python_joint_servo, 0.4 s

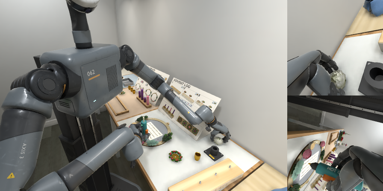R joints 22 51 -66 132 96 -37 -138, 260 91 153, 30 86 -42, -95 33 0, 33, tips 17 19 124, 26 69 125, 6 68 125, -13 42 60. L joints 25 44 -47 75 10 -48 69, 644 341 31, 5 6 -100, -94 -33 -7, 51, tips 16 -11 124, 26 -78 125, 6 -79 124, -13 -40 67. Torso joints 807. Base. Camera 514 -427 680, -39 79 -47, 90 43 -1
right.servo_j([0.378, 0.893, -1.160, 2.308, 1.677, -0.647, -2.413])
right.gripper.move(0.033)
right.move_thumb(0.017, 0.019, 0.124)
right.move_index(0.026, 0.069, 0.125)
right.move_middle(0.006, 0.068, 0.125)
right.move_ring(-0.013, 0.042, 0.060)
left.servo_j([0.429, 0.767, -0.817, 1.313, 0.173, -0.836, 1.212])
left.gripper.move(0.051)
left.move_thumb(0.016, -0.011, 0.124)
left.move_index(0.026, -0.078, 0.125)
left.move_middle(0.006, -0.079, 0.124)
left.move_ring(-0.013, -0.040, 0.067)
torso.move(0.807)
base.move(0.000, 0.000, 0.000)

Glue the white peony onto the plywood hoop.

right.servo_j([0.310, 0.961, -0.933, 2.178, 1.935, -0.690, -2.598])
right.gripper.move(0.018)
right.move_thumb(0.017, 0.028, 0.123)
right.move_index(0.025, 0.064, 0.124)
right.move_middle(0.006, 0.063, 0.124)
left.servo_j([0.427, 0.779, -0.811, 1.338, 0.181, -0.852, 1.207])
left.gripper.move(0.033)
left.move_thumb(0.018, -0.018, 0.124)
left.move_middle(0.006, -0.075, 0.124)
left.move_ring(-0.013, -0.040, 0.062)
